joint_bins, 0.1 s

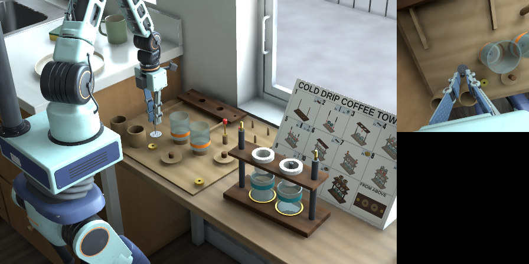R joints -29 41 -7 117 12 23 12, 423 166 819, 0 0 -100, 0 -100 0, 18. Torso joints 383. Base. Camera -690 -1292 1881, 57 63 -53, 73 -69 -4

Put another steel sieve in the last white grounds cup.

128 128 128 128 128 128 128 0 128 128 128 128
